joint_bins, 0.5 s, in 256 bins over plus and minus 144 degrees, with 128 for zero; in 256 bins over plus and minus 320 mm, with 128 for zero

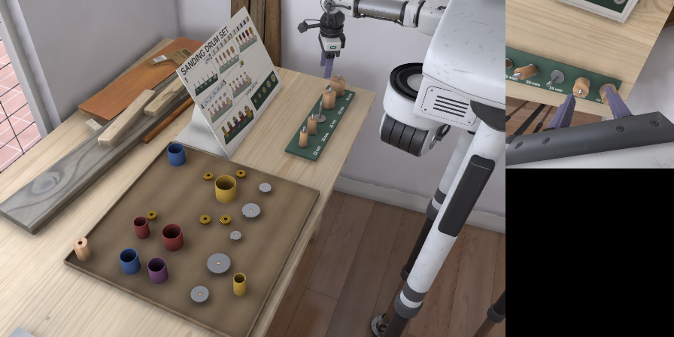R joints 100 99 -95 95 -82 84 -36, 567 -428 145, 0 -1 -100, 51 -86 1, 55. Torso joints 618. Base. Camera 191 813 952, 32 -64 -70, -89 -46 1

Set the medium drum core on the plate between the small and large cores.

120 131 129 139 130 127 149 114 128 128 128 128
